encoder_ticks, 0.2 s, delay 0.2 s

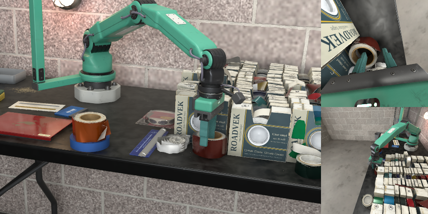R joints 10 61 48 71 -30, 633 -108 52, 0 0 -100, 35 -94 0, 46. Camera 1363 -1030 512, -67 68 -31, 70 71 3
2158,2748,2592,2856,1707,46

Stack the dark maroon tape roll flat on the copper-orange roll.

2158,2766,2601,2827,1707,46
